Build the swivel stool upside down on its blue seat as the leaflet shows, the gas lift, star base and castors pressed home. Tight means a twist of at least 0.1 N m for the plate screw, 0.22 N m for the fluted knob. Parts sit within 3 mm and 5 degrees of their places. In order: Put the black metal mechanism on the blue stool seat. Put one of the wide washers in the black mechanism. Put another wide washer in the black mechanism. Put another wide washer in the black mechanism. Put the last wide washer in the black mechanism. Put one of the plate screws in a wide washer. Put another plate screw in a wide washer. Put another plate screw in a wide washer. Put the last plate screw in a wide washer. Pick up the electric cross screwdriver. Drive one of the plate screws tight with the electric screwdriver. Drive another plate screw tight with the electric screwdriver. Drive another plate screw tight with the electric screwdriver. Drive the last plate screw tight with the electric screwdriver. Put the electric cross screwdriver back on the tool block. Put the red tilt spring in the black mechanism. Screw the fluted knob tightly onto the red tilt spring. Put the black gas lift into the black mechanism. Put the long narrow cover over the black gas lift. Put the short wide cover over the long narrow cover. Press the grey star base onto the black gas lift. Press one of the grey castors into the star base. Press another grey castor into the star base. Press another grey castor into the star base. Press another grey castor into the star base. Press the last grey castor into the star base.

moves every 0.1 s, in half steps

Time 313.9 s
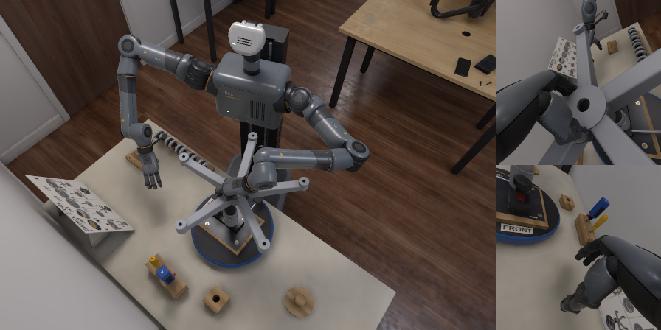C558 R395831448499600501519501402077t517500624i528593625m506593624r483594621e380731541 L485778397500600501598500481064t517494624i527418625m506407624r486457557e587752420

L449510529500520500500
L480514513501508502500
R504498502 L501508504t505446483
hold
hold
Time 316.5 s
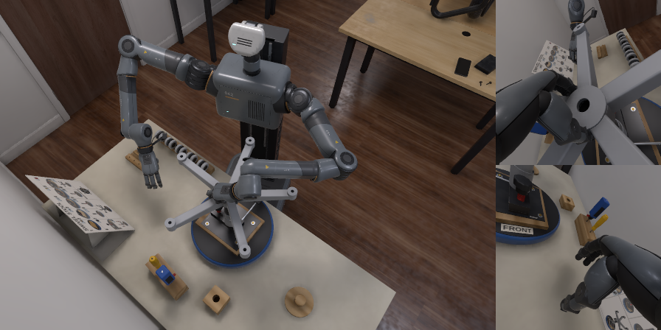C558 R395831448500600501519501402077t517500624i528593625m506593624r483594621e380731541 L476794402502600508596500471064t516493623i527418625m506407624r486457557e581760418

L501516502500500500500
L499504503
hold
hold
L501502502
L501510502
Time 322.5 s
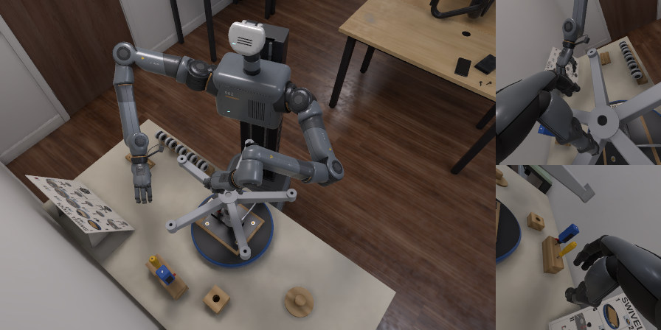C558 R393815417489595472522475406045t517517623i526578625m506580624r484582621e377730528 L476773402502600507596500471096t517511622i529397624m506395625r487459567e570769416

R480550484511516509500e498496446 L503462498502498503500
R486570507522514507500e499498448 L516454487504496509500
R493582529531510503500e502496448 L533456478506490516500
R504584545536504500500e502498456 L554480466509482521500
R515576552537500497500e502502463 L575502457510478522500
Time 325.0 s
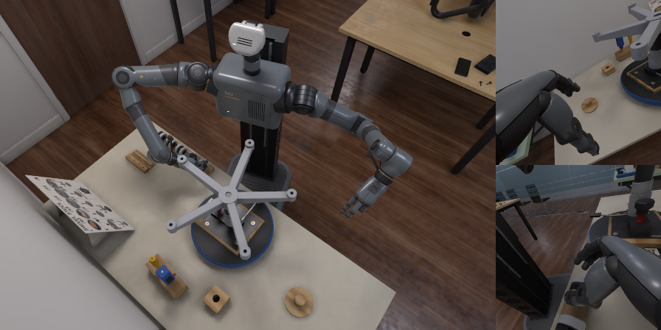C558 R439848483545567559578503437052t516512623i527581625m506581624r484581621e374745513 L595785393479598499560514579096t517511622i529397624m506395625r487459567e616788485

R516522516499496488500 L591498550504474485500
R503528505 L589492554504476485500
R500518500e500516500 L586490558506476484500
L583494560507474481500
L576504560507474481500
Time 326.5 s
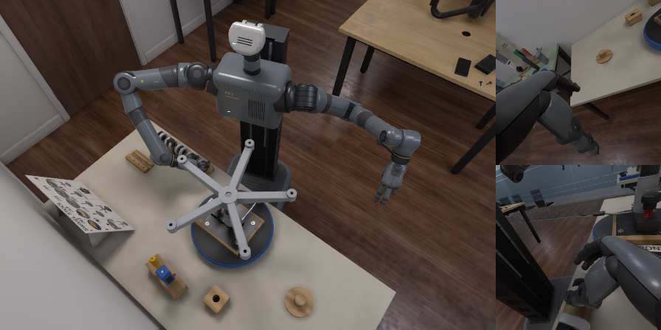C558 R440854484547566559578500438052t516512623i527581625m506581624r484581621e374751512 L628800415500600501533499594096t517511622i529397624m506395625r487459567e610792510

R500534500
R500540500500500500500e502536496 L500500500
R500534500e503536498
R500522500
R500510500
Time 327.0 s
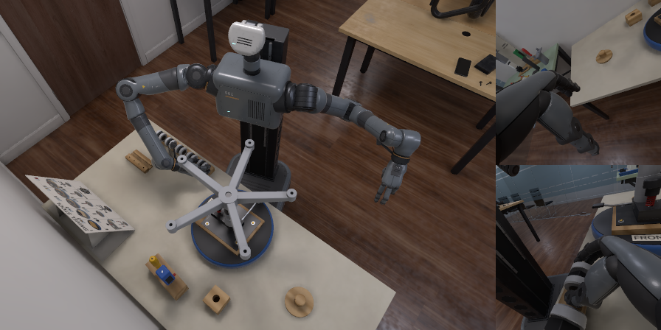C558 R440862484547565560578501438052t516512623i527581625m506581624r484581621e374758510 L628800415500600501533499594096t517511622i529397624m506395625r487459567e610792510

hold
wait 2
Rt500506500i500495500m500496500r500495500
hold
Ri500495500m500496500r500495500
Rt500504500i500495500m500496500r500495500
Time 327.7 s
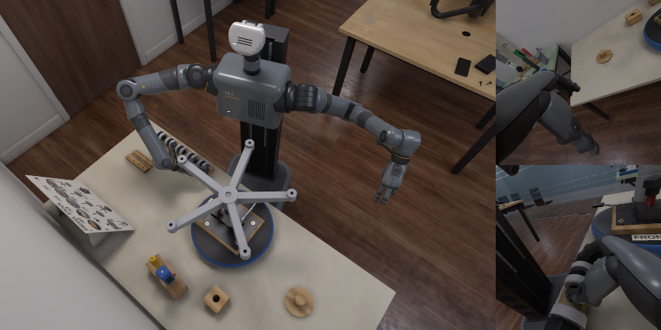C558 R440862484546566559578501438043t516517623i526576625m506577624r485576621e374758510 L628800415500600501533499594096t517511622i529397624m506395625r487459567e610792510

Rt500499500i500498500m500496500r500495500
Ri500501500m500496500r500495500
Rt501508499i500495499m500499500r500499500
Rt503530493i499484497m500494499r500496499
Rt505547482i498474492m500489496r500494498
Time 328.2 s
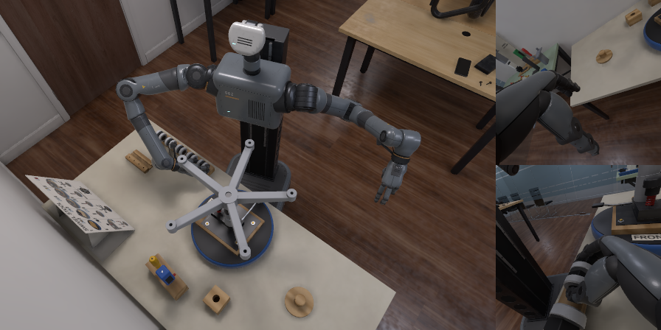C558 R440862484546566559578501438038t517519623i526574625m506574624r485573621e374758510 L628800415500600501533499594096t517511622i529397624m506395625r487459567e610792510

Rt506550477i498471490m500486495r501492498
R500500500t506550477i497469489m500484495
hold
hold
hold
hold
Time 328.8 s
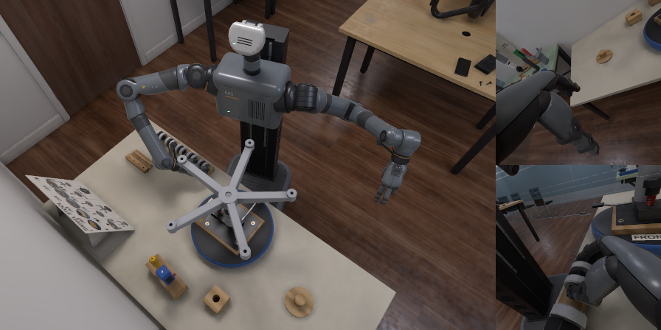C558 R440862484546566559578501438037t516520623i526574624m506574624r485573621e374758510 L628800415500600501533499594096t517511622i529397624m506395625r487459567e610792510

R500484500
R499462498500502500500
R496438493500508500500
R491422482500516500500
R481420460500524500500
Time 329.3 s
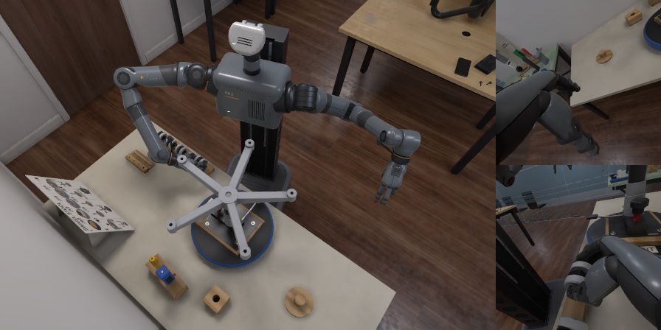C558 R438848481551566555572501431037t515520623i526573624m506574624r485573621e373749517 L628800415500600501533499594096t517511622i529397624m506395625r487459567e610792510

R469424439500530500500
R464428428500532500500
R462430424498532501500
R462432424498532501500
R464432423500532500500
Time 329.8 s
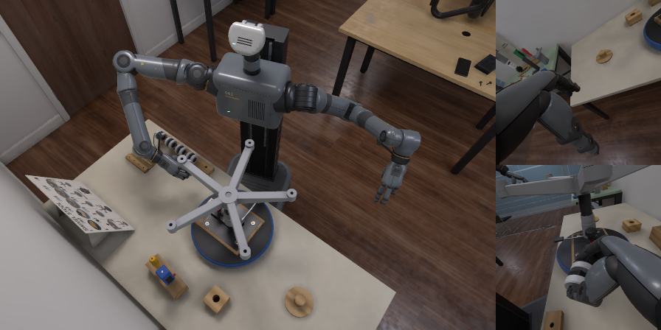C558 R428828460564568536548501412037t515520623i526573624m506574624r485573621e375738526 L628800415500600501533499594096t517511622i529397624m506395625r487459567e610792510

R466432424500532500500
R468432423498534501500t508550476
R472432422498534501500
R477432422498532501500
R482432418498532501500
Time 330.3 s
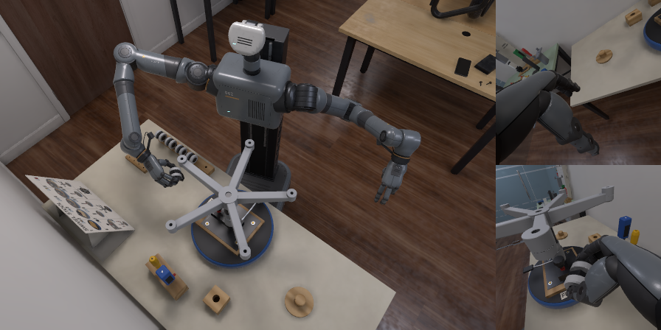C558 R421812440571569517522501402037t516520623i526574624m506574624r485573621e376733529 L628800415500600501533499594096t517511622i529397624m506395625r487459567e610792510

R486432418500532500500e503482491
R492430419500532500500
R496430418499534503500
R502434420499534503500
R506432419498532501500
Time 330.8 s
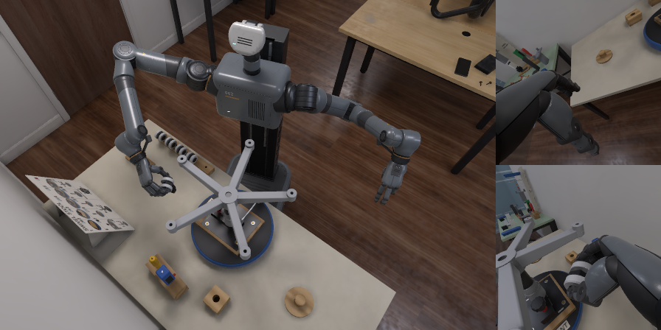C558 R418791414571570493488502401037t516520623i526574624m506574624r485573621e377729526 L628800415500600501533499594096t517511622i529397624m506395625r487459567e610792510

R511434418498532501500
R513436419498532501500
R517436421498532501500
R518436423500532500500
R519436420500532500500e509484441
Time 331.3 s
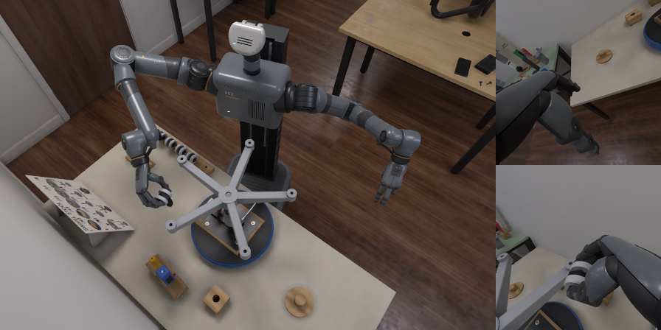C558 R422773391565571472460501409037t516520623i526574624m506574624r485573621e377725515 L628800415500600501533499594096t517511622i529397624m506395625r487459567e610792510

R518438416499534503500
R517454421499532503500
R515478432498530501500t509550476
R508508458500522500500
R502528484
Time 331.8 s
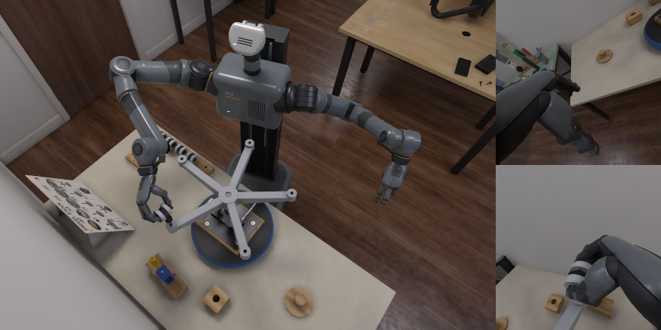C558 R425767374555572458439501421037t517520623i526574624m506574624r485573621e380724499 L628800415500600501533499594096t517511622i529397624m506395625r487459567e610792510

R497522499500504500500
hold
hold
hold
hold
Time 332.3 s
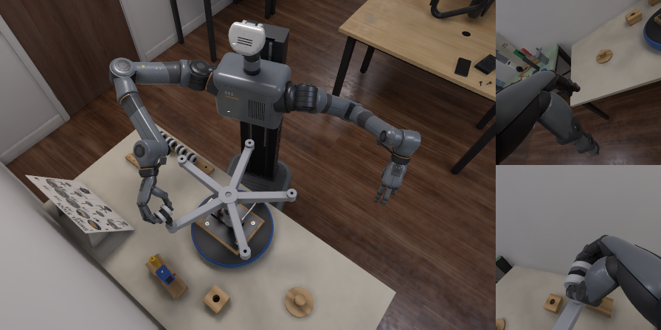C558 R425769374555572457438501422037t517520623i526574624m506574624r485573621e380726498 L628800415500600501533499594096t517511622i529397624m506395625r487459567e610792510

hold
R500506500500498500500
R500510500499498498500
R500512500499498498500
R500512500499496498500
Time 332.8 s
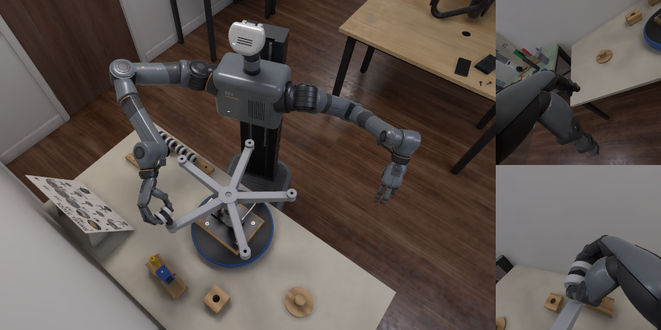C558 R425771374556571458439501421037t517520623i526574624m506574624r485573621e380727498 L628800415500600501533499594096t517511622i529397624m506395625r487459567e610792510

R500512500
R498514501
R500520500
R502526499
R500520500 L500500500
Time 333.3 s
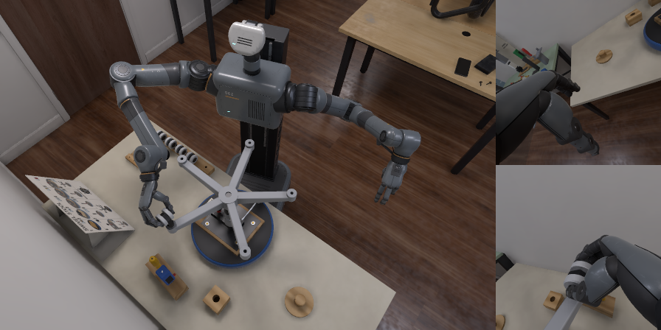C558 R425776374557571458440501420037t517520623i526574624m506574624r485573621e379729497 L628800415500600501533499594096t517511622i529397624m506395625r487459567e610792510

R501516502
R501512502
R502510499
hold
hold
R502514499e502496496
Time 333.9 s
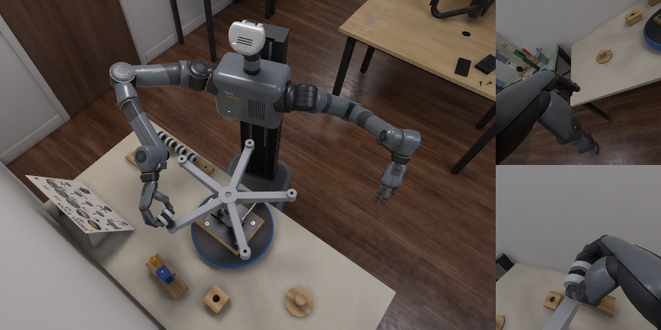C558 R425777374557570457440500420037t518520623i526574624m506574624r485573621e379730497 L628800415500600501533499594096t517511622i529397624m506395625r487459567e610792510

R502518499
R502524499
R501530497t505549477m500484495
R501534497
R503538498
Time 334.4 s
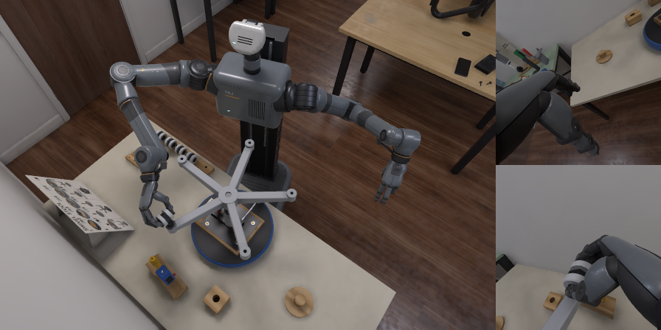C558 R424778374557570457440499420037t518520623i526574624m506574624r485572621e379730497 L628800416500600501533499594096t517511622i529397624m506395625r487459567e610792510

R503544498
R502548496
R502548496
R502546496
R502536496
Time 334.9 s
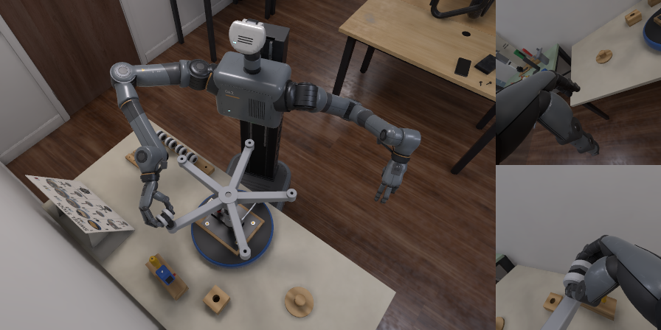C558 R424778374557569456440498420037t519521623i526575624m506574624r485572621e379731497 L628800416500600501533499594096t517511622i529397624m506395625r487459567e610792510

R502524496
R502512496
R503504498
R503498498
R501494497
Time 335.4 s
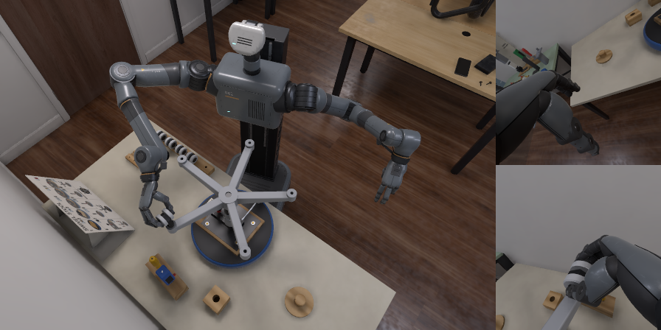C558 R425777374557571458440500420037t517521623i526574624m506574624r485572621e379730497 L628800415500600501533499594096t517511622i529397624m506395625r487459567e610792510

R502492499
Rt506550476r501492498
R502494499500500500500
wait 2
Rt503528492i499484496m500492498r500496499
Rt501500500i500499500m500499500r500499500
Rt500499500i500501500m500501500r500501500
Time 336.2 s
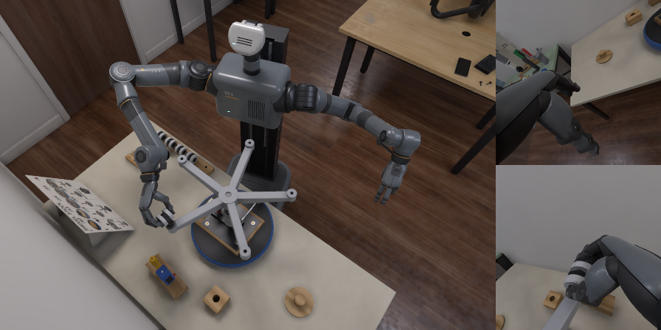C558 R424777374557571458439501421039t517519623i526574624m506574624r485573621e379729497 L628800415500600501533499594096t517511622i529397624m506395625r487459567e610792510

Rt500499500i500502500m500502500r500502500
Rt500500499i500502500m500503500r500503500
Rt501499500i500503500m500503500r500503500
Rt501491499i501509500m500508500r499508500
Rt500493500m500506500r499506500 L499500498
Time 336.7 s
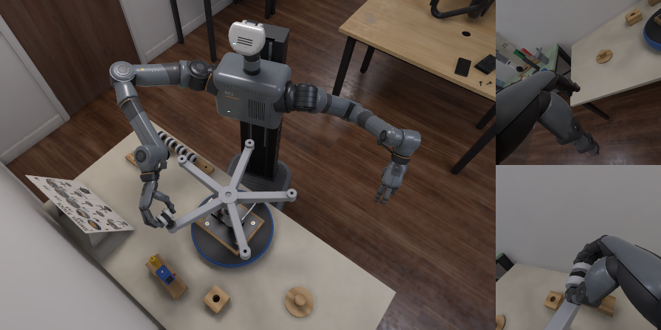C558 R425776374557571458440501420048t517515623i527579625m506579624r485578621e379729497 L628800415500600501533499594096t517511622i529397624m506395625r487459567e610792510

Rt500496500i500504500m500503500r500503500
Rt500501501i500499500m500499500
Ri500496500m500498500
hold
hold
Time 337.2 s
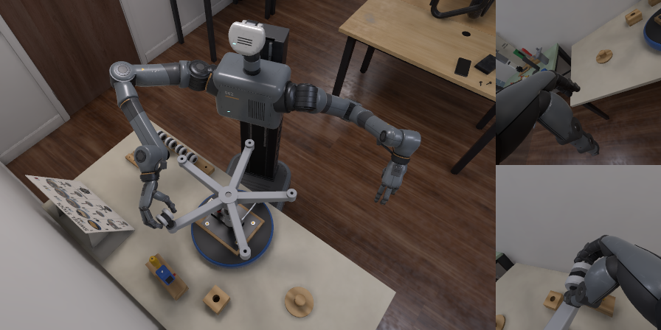C558 R425776374557571458440501420053t517512624i527581625m506581624r484581621e379729497 L628800415500600501533499594096t517511622i529397624m506395625r487459567e610792510

R500484500
R500464500
R498442501501496502500
R498424501501490502500e512454511
R496408505501484504500
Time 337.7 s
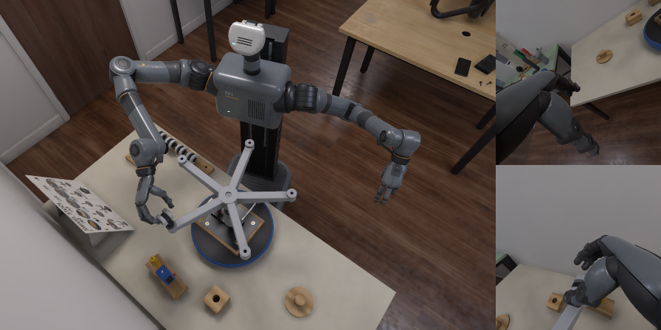C558 R424765374558571460442501418052t517512624i527581625m506581624r484581621e381723499 L628800415500600501533499594096t517511622i529397624m506395625r487459567e610792510

R493398512502478506500
R488404529503474505500
R484424552503472505500
R478466575501472504500
R472508591501472504500
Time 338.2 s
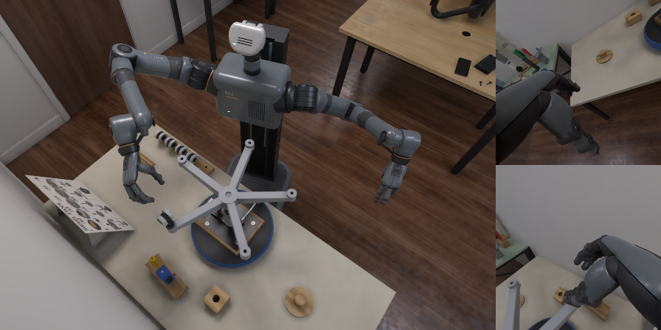C558 R421743385562574475463500407052t517512624i527581625m506581624r484581621e381717509 L628800415500600501533499594096t517511622i529397624m506395625r487459567e610792510

R469536595502472506500
R473548593502474506500
R475556589503474505500
R478560586503474505500 L501500502
R480564585503476505500 L501500502
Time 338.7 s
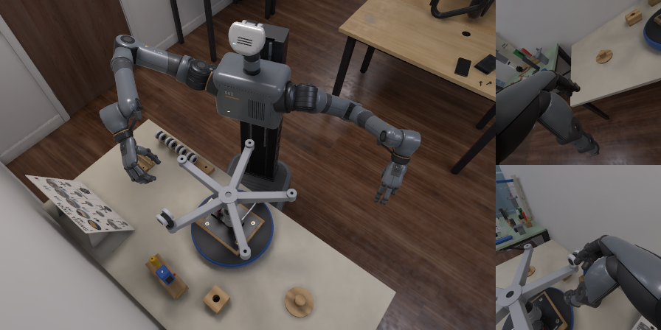C558 R415755411563577491487499401052t517512624i527581625m506581624r484581621e379723529 L628800415500600501533499594096t517511622i529397624m506395625r487459567e610792510

R483564586502476503500
R485566587502476503500
R487566585502476506500
R488566587502474506500 L499500498
R488568587502474506500e515514548
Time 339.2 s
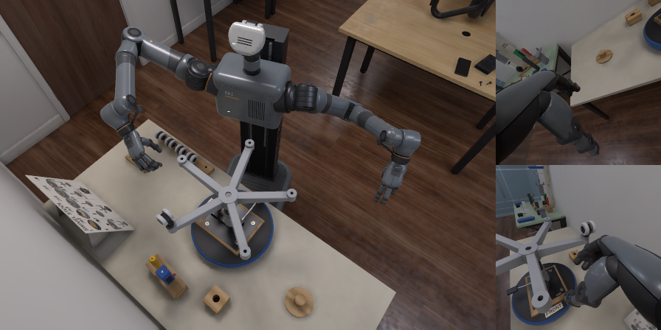C558 R411771433561579504507499400052t517512624i527581625m506581624r484581621e383725545 L628800415500600501533499594096t517511622i529397624m506395625r487459567e610792510

R487568585502474506500
R489568584501474504500
R488570583501474504500
R491568580501474504500
R493570579501472504500
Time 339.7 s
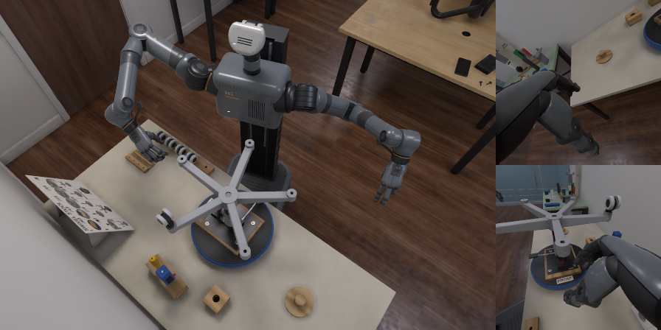C558 R409789456555582517531499405052t517512624i527581625m506581624r484581621e387728555 L628800415500600501533499594096t517511622i529397624m506395625r487459567e610792510

R494572578499472506500
R499572578499476506500
R507574575499478506500
R515578567501476504500e502504506
R523584557501476504500
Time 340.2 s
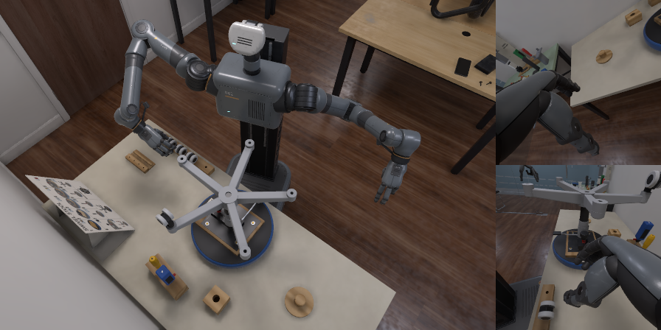C558 R410811480545584529554500416052t517512624i527581625m506581624r484581621e390729559 L628800415500600501533499594096t517511622i529397624m506395625r487459567e610792510

R531588547498476504500
R536590543498478504500
R540592538498478504500
R542592534496478505500
R542588530496478505500 L501500502
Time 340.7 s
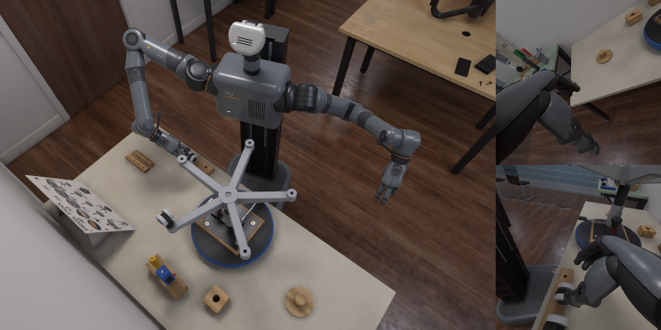C558 R419834491537586536570500428052t517512624i527581625m506581624r484581621e382730547 L628800415500600501533499594096t517511622i529397624m506395625r487459567e610792510

R538582528498480504500 L500500500
R527564518499488503500
R513542508498494501500
R504522502
R501506502
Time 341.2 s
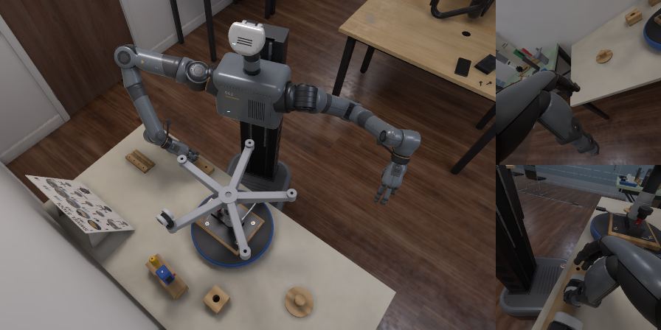C558 R426852497530587539579500438052t517512624i527581625m506581624r484581621e376734532 L628800415500600501533499594096t517511622i529397624m506395625r487459567e610792510

hold
hold
R499510498501502502500
R499522498e494514484
R500532500e493524478
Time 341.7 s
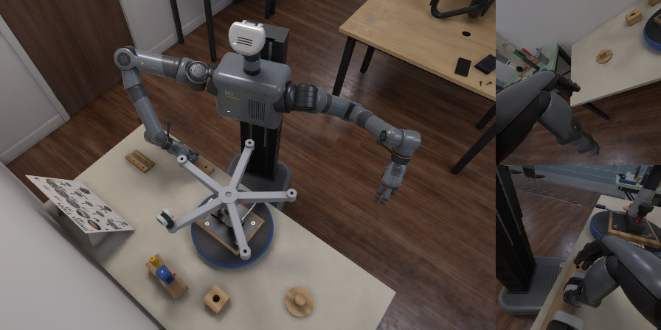C558 R425854497529587539578501437052t517512624i527581625m506581624r484581621e376736530 L628800415500600501533499594096t517511622i529397624m506395625r487459567e610792510

R501538502e492528474
R500534500e494528480 L501500502
R502522499e496518483
R502510499e498508494
Re500502500
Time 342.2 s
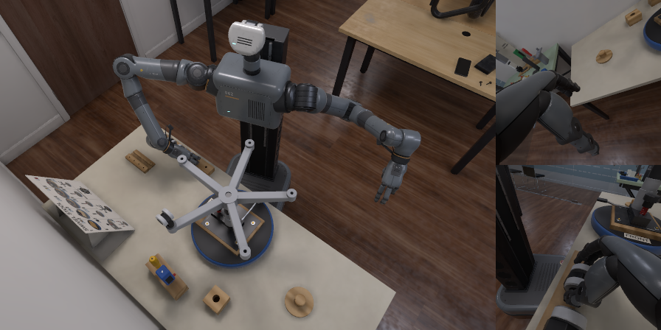C558 R426861497530587539578501437052t517512624i527581625m506581624r484581621e374741525 L628800415500600501533499594096t517511622i529397624m506395625r487459567e610792510

R499500503 L499500498
R498500501
Rt500502500i500497500m500497500r500497500
Rt500504500i500495500m500495500r500495500
Rr500495500
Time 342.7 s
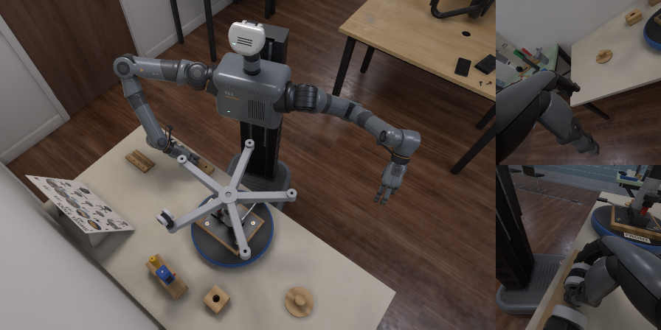C558 R425861497530587538578501437048t517514624i526578625m506579624r485579621e374741525 L628800415500600501533499594096t517511622i529397624m506395625r487459567e610792510

Rt500504500i500495500m500495500r500495500
Rt500504500i500495500m500495500r500494500
Rt500504500i500495500m500495500r501494500
Rt500501500i500499500m500501500
Rt501521496i499490498m500496499r500497499
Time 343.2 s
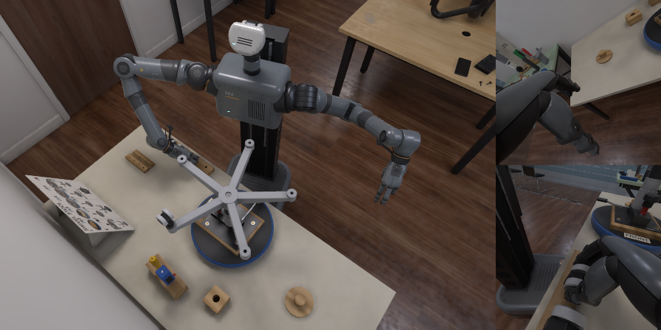C558 R426861497530587538578501437041t517515624i526573625m506573625r485572622e374741525 L628800415500600501533499594096t517511622i529397624m506395625r487459567e610792510

Rt503541487i498480494m500490497r500494498
Rt505552477i498472490m500485495r501492498
hold
Rt506551476i497469489m500483494
hold
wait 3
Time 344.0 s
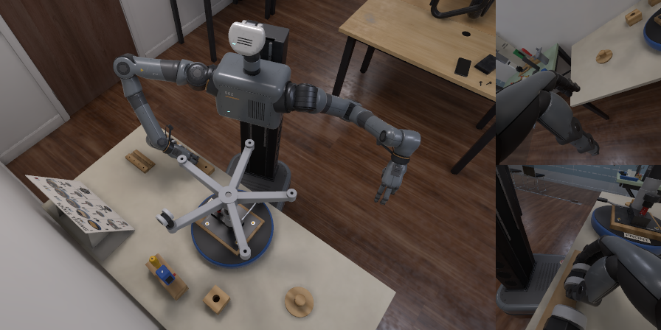C558 R426861497529587538578501437037t517519624i526573625m506573624r485573621e374741525 L628800415500600501533499594096t517511622i529397624m506395625r487459567e610792510

Re501508512
Re501512523
Re501508523
Re502510521
Re502510521
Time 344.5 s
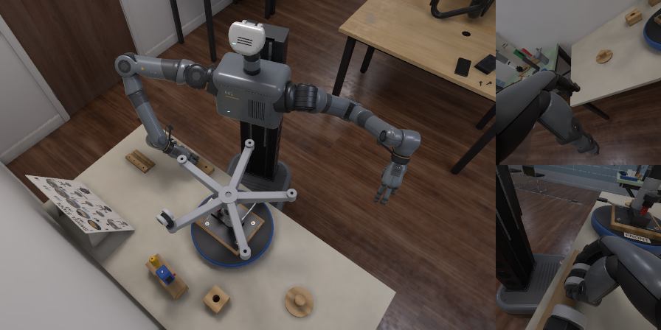C558 R425862497529587539578501437037t517519624i526573625m506573624r485573621e374743530 L628800415500600501533499594096t517511622i529397624m506395625r487459567e610792510

Re502510518
Re502510518
Re503512522
Re503510522
Re503512519
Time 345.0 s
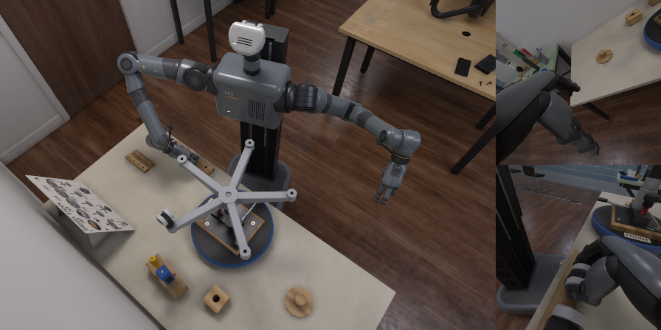C558 R426862497529587539578501437037t517519624i526573625m506573624r485573621e375746536 L628800415500600501533499594096t517511622i529397624m506395625r487459567e610792510

Re503510519
Re504514521
Re504512521
Re504512517
Re506514523
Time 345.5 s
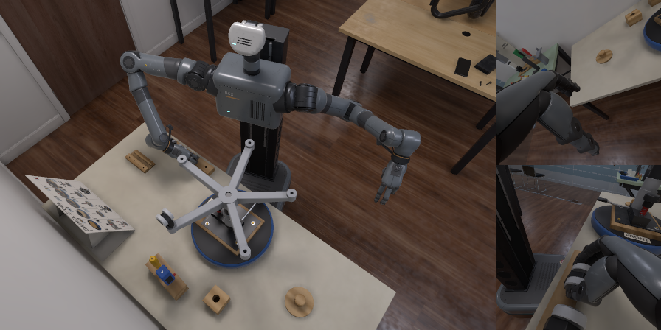C558 R425861497529587539578501437037t517519624i526573625m506573624r485573621e376749541 L628800415500600501533499594096t517511622i529397624m506395625r487459567e610792510

Re506520527
Re506518527
Re509520528
Re512526533
R499500498e514530536
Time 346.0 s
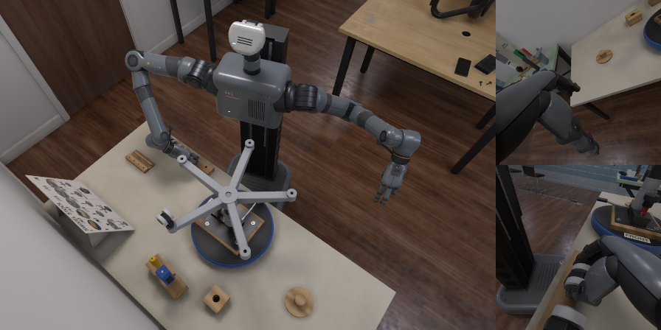C558 R426861497529587539578501437037t517519624i526573625m506573624r485573621e379755549 L628800415500600501533499594096t517511622i529397624m506395625r487459567e610792510

Re510520527
hold
hold
L500500500
L501500502
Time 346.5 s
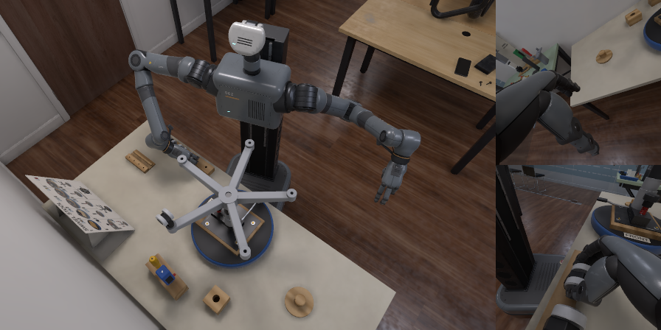C558 R426862497530587539578501437037t517519624i526573625m506573624r485573621e380758552 L628800415500600501533499594096t517511622i529397624m506395625r487459567e610792510

R500496500
R502482499t507551476r500491497
R499464496
R490444485500506500500
R478430471500512500500
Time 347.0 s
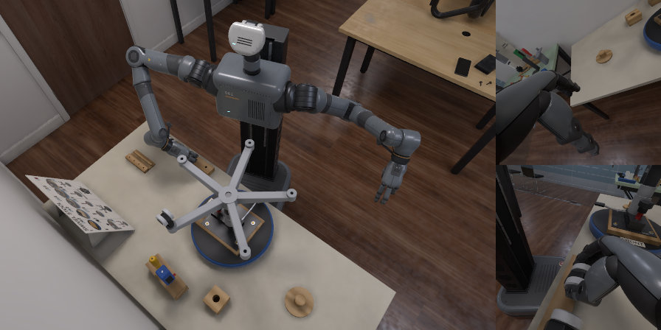C558 R425854495530588538577501436037t517519624i526573625m506573624r485573621e379750550 L628800415500600501533499594096t517511622i529397624m506395625r487459567e610792510

R468422459500516500500
R462418446500518500500
R465418439500518500500r500492498e515392425
R466420434500520500500e521418452
R466420431500522500500e519450489
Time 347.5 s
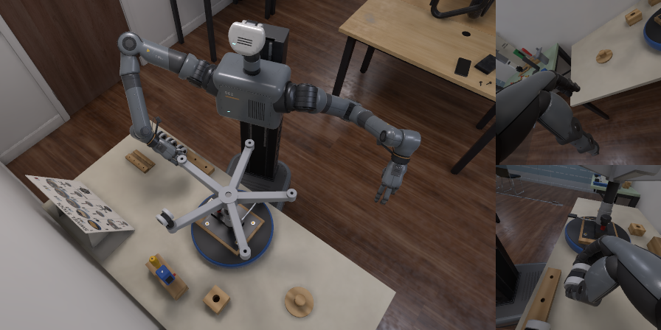C558 R415832479535588532565502424037t517519624i526573625m506573624r485573621e382722535 L628800415500600501533499594096t517511622i529397624m506395625r487459567e610792510

R470420433500520500500e514474510 L498498501
R477424429499520498500e507490517
R485428423499520498500e501502516
R495430420500520500500
R502430417501520502500
